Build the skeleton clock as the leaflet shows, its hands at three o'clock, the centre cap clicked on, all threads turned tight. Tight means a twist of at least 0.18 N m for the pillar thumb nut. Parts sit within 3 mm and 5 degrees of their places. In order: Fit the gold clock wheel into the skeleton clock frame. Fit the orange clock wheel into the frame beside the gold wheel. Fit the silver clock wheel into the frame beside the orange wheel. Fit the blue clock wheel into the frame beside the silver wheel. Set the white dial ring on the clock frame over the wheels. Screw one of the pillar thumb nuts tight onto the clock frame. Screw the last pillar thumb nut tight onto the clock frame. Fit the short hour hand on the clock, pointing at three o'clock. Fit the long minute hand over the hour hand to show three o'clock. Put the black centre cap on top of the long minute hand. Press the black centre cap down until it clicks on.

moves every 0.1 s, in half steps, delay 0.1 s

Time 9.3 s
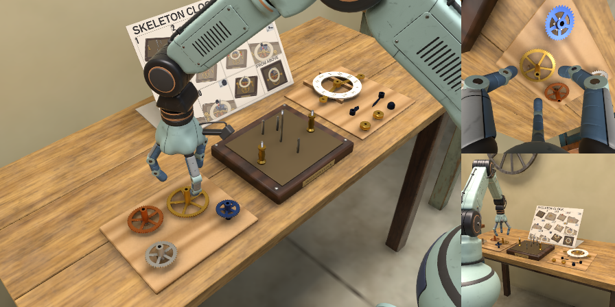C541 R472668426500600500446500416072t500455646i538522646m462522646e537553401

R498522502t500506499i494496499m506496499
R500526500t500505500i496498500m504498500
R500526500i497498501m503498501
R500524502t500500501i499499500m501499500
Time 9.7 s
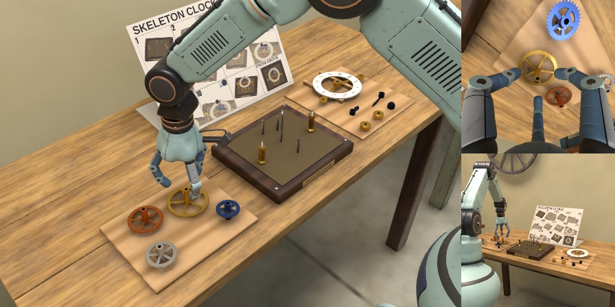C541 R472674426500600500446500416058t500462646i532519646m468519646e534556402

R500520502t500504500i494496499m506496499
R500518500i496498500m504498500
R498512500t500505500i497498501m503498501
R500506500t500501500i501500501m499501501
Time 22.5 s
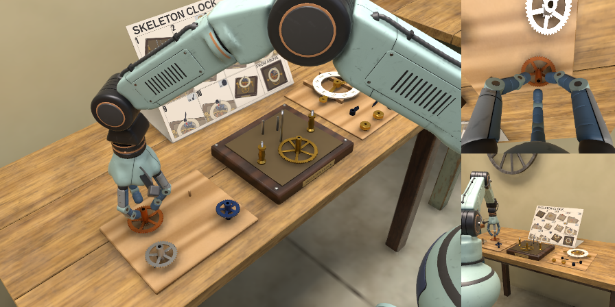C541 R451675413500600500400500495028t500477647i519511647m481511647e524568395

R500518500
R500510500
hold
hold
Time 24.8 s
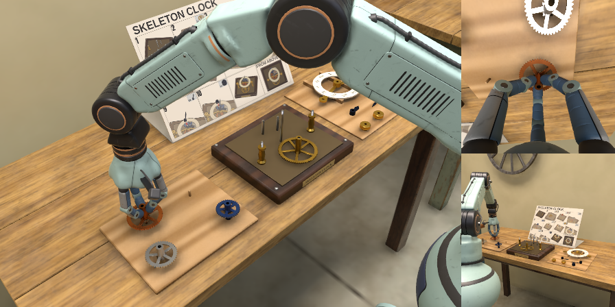C541 R451675413500600500400500495008t500488646i511506647m490505647e523569395

R523440518
R543442534498500500500
R561448547
R574456556
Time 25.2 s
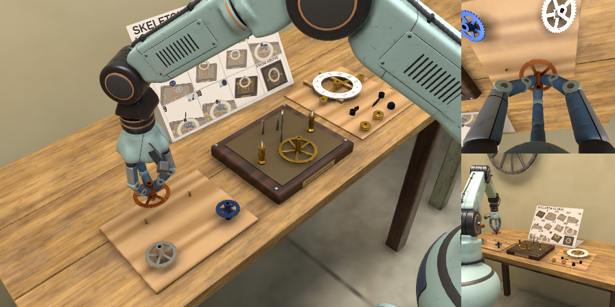C541 R457663418499600500400499495008t500488646i511506647m490505647e529560396

R577462558500498500500
R579468561
R580472563500498500500
R579476561
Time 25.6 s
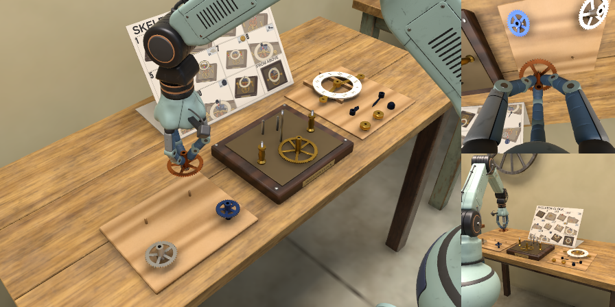C541 R474655430499600499400498494008t500489646i511506647m490505647e542548401

R581476561
R579478561498500500500t500509496m513495493
R580482563
R580484563500498500500
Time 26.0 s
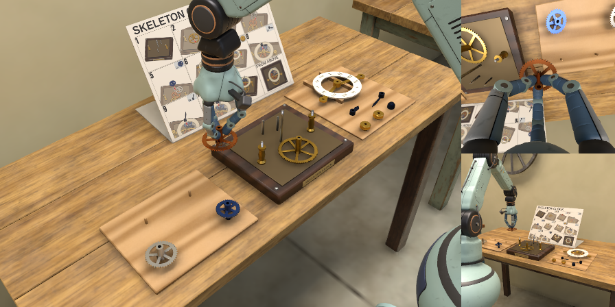C541 R492650444498600498400498494008t500488646i511506647m490506647e553540404

R581484561
R581486561
R580488563500500500500
R577492560500498500500
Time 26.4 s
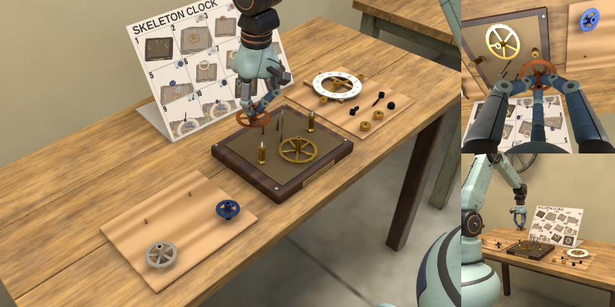C541 R510647457497600498400497493008t500489646i511506647m490506647e562536407

R564494550
R552498540
R532502524
R518504513
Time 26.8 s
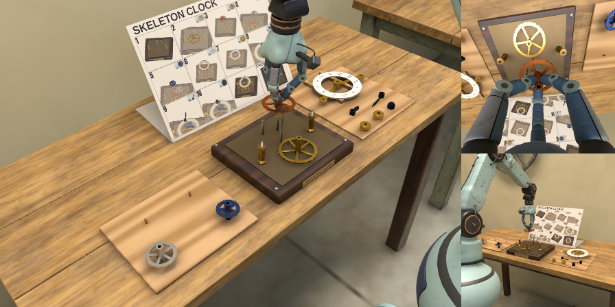C541 R523646467497600498400497492008t500488646i511506647m490506647e567535410

R509502508
hold
R500500500
hold
R500500500
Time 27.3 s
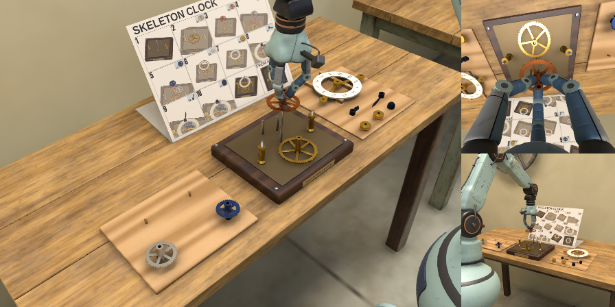C541 R525647469497600498400497492008t500489646i511506647m490506647e568535411

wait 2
R500500500
R500504498504502503500i486491491
R500508498506504503500
R500510498
R500512500
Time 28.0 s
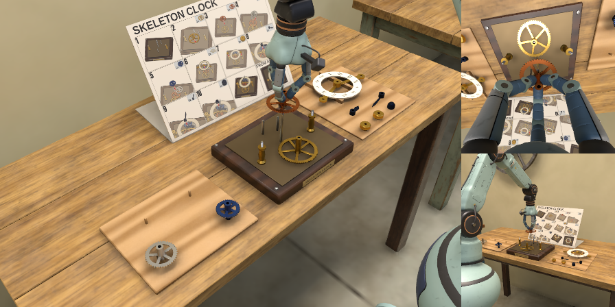C541 R525647468496600500400496494008t500488647i511506647m490506647e568534411

R500512500
R500510500
R500510500
R500512500
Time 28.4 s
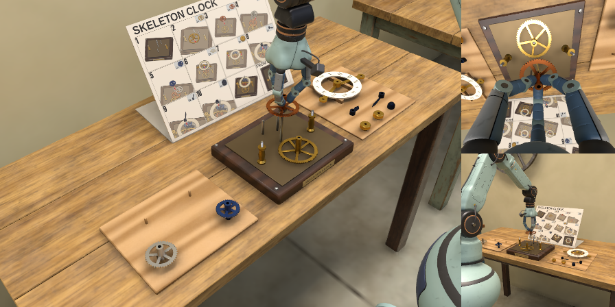C541 R525650468496600501400496494008t500488647i511506647m490506647e567535412

R500512500
R500510500
R500510500
R500512500
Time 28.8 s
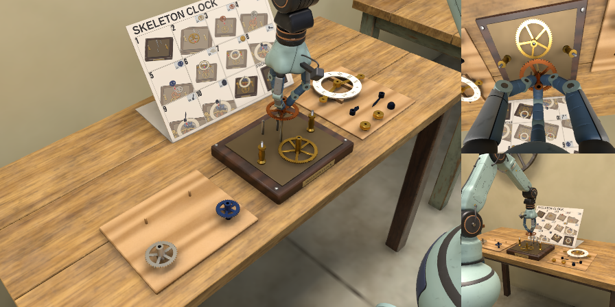C541 R525653468496600501400496494008t500488647i511506647m490506647e566536413

R500512500
R500510500
R500510500
R500512500
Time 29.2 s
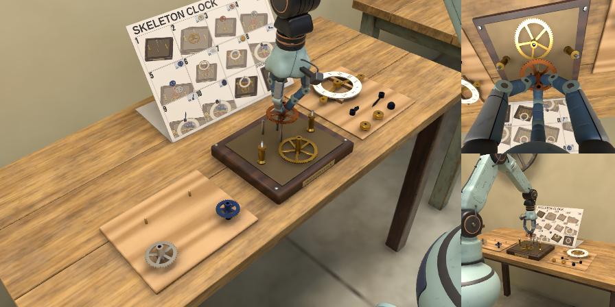C541 R525655468496600501400496494008t500488647i511506647m490506647e566537413

R500512500
R500510500
R500510500
R500512500
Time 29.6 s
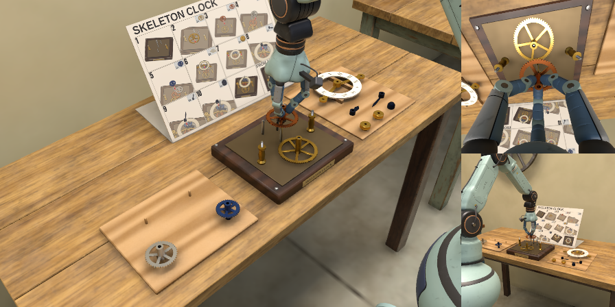C541 R525658468496600501400496494008t500488647i511506647m490506647e565538414

R500512500
R500510500
R500510500
R500512500
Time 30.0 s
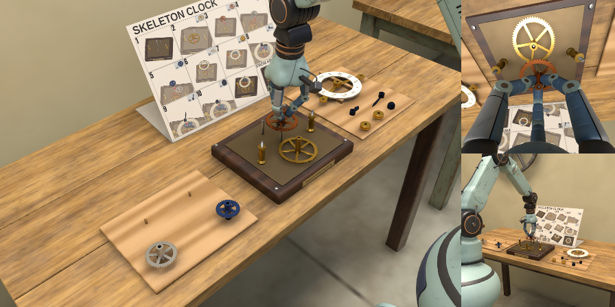C541 R525660468496600500400496494008t500488647i511506647m490506647e564539416

R500512500
R502512498
R502512498
R500512500
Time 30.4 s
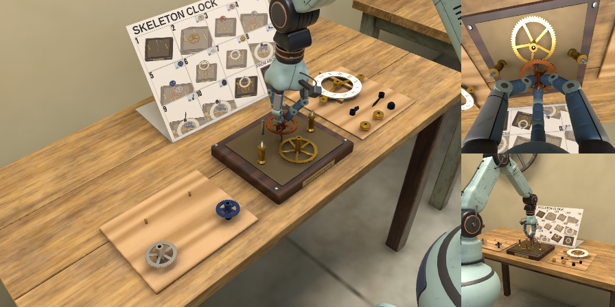C541 R525663468496600501400496494008t500489646i511506647m490506647e563540417

R500510500
R500510500
R500512500
R500512500
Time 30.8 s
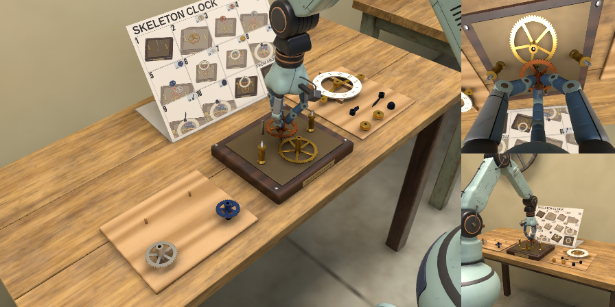C541 R525665468496600501400496494008t500489646i511506647m490506647e562541418

R502510500
R502510500
R500512500
R500512498t501508496i485492491m512494494
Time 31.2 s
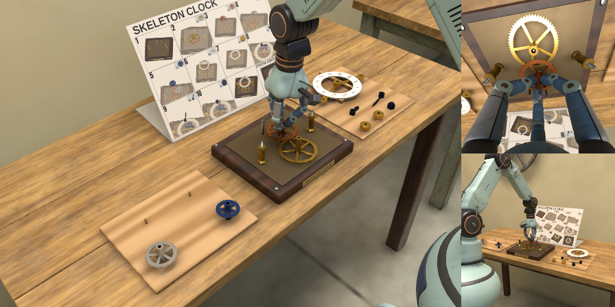C541 R525668468496600500400496494008t500489646i511506647m490506647e562542419

R500510498
R500512500
R500512500
R500510500
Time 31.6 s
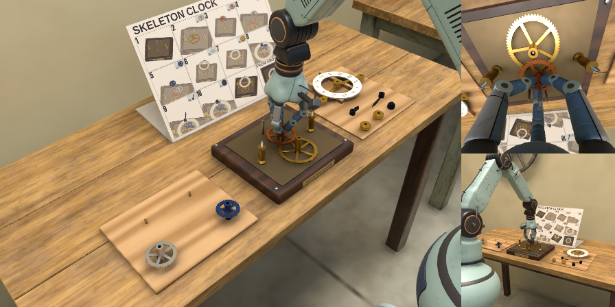C541 R525671468496600500400496494008t500489646i511507647m489506647e561544420

R500510500
hold
hold
Rt501507497i488493493m510496495
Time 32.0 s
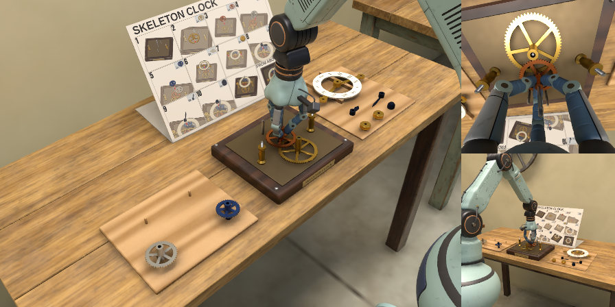C541 R525672468496600501400496494008t500489646i511507647m489506647e560545421

R500500500t500503499i495497498m504498498
Rt500499500i501500500m499500500
Rt500497500i503501500m497501500
Rt500495500i504502500m496502500
Rt500493499i506503499m494504499
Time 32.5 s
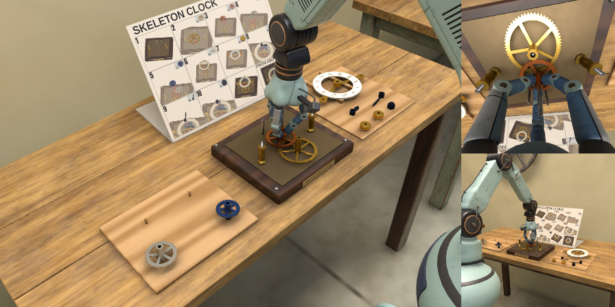C541 R525672468496600501400496494013t500486647i513508647m487507647e560545421

Rt500495500i504502500m496503500
Ri502501500m498502500
R500496500
R500486500
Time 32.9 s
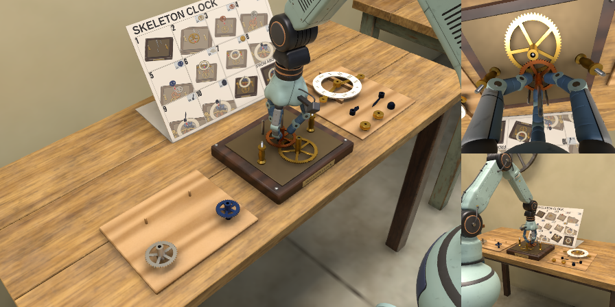C541 R525672468496600501400496494023t500481647i517510647m483510647e560545421

R500474500
R500454500
R500436498t500499500i501501500m499501500
R495422493
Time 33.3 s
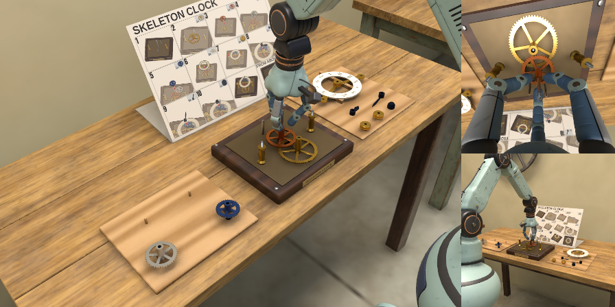C541 R525664468496600501400496494023t500480647i517510647m483510647e562542418

R485418481t500497500i502501500m497501500
R466428460
R452442439
R440462425498500498500
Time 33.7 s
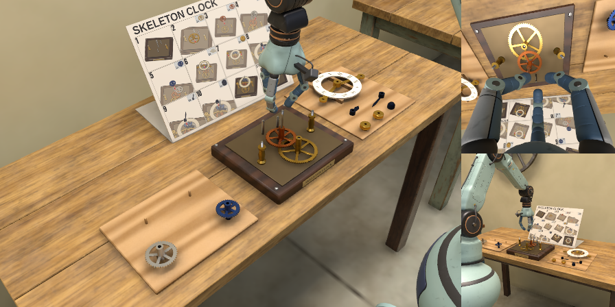C541 R520648462496600501400496494028t500478647i519511647m481511647e567534409

R435480418
R432496415
R434506415
R434514415498502500500
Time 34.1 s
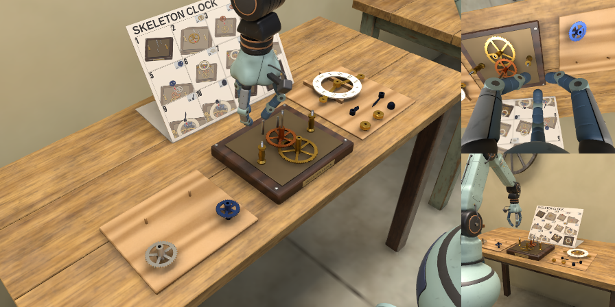C541 R504645442497600501400497494029t500477647i519511647m480511647e563532400

R432518415
R433522417
R436526416498500500500
R436530416
